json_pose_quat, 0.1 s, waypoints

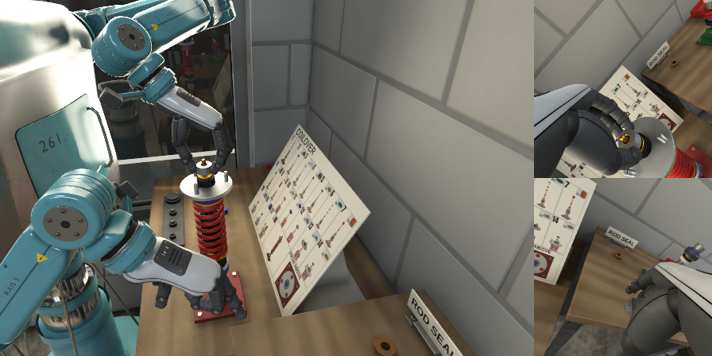R 439 -220 920, 0 14 -99, 100 -4 0, 72, tips 15 -12 123, 16 105 124, 6 44 74. L 399 -19 1037, 0 0 -100, -98 -18 0, 20, tips 16 -29 124, 24 -65 125, 6 -63 125. Base. Camera 573 -535 1329, -10 85 -51, 99 12 0
{"right": {"position": [0.439, -0.220, 0.920], "rotation": [0.048, -0.721, -0.690, -0.049], "gripper": 0.072, "thumb": [0.015, -0.012, 0.123], "index": [0.016, 0.105, 0.124], "middle": [0.006, 0.044, 0.074]}, "left": {"position": [0.399, -0.019, 1.037], "rotation": [0.000, -0.767, 0.642, -0.002], "gripper": 0.020, "thumb": [0.016, -0.029, 0.124], "index": [0.024, -0.065, 0.125], "middle": [0.006, -0.063, 0.125]}, "base": [0.000, 0.000, 0.000]}

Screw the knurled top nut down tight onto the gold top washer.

{"right": {"position": [0.440, -0.220, 0.920], "gripper": 0.071, "index": [0.016, 0.106, 0.124]}, "left": {"position": [0.399, -0.018, 1.038], "rotation": [-0.001, -0.550, 0.835, 0.002], "gripper": 0.006, "thumb": [0.017, -0.046, 0.119], "index": [0.023, -0.058, 0.123], "middle": [0.006, -0.056, 0.122]}}
